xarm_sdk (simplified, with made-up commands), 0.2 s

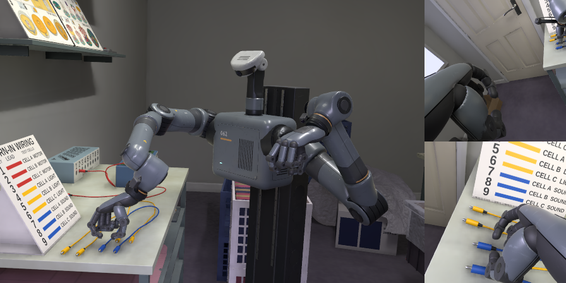R 676 76 846, 24 21 -95, 51 -86 -6, 10, tips 17 28 108, 26 65 109, 6 44 75, -13 41 66. L 393 440 1062, 20 -2 -98, -97 11 -20, 10, tips 18 -28 107, 26 -65 109, 6 -44 75, -13 -40 67. Base. Camera 1229 1117 1307, -65 -74 -16, -75 66 4
right.set_servo_cartesian([676.2, 76.0, 846.4, -176.6, -18.3, 29.8])
right.set_gripper_position(89)
right.move_thumb(17.1, 28.0, 107.8)
right.move_index(25.6, 65.4, 109.4)
right.move_middle(5.6, 43.6, 74.6)
right.move_ring(-13.1, 40.5, 66.4)
left.set_servo_cartesian([393.1, 440.1, 1062.2, -168.4, -0.1, -96.2])
left.set_gripper_position(90)
left.move_thumb(17.6, -27.7, 107.3)
left.move_index(25.6, -64.8, 108.7)
left.move_middle(5.6, -43.9, 74.6)
left.move_ring(-13.1, -39.7, 66.9)
base.move(0.0, 0.0, 0.0)

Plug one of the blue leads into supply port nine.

right.set_servo_cartesian([676.2, 75.7, 846.7, -176.5, -18.9, 29.8])
right.set_gripper_position(91)
right.move_thumb(17.1, 27.8, 107.8)
right.move_index(25.3, 65.5, 109.4)
right.move_middle(5.6, 43.6, 74.7)
right.move_ring(-13.3, 40.6, 66.1)
left.set_servo_cartesian([392.9, 440.1, 1062.1, -168.4, -0.1, -96.2])
left.set_gripper_position(91)
left.move_thumb(17.3, -28.1, 106.7)
left.move_index(25.5, -65.3, 108.3)
left.move_middle(5.6, -43.9, 74.5)
left.move_ring(-13.4, -40.5, 66.4)
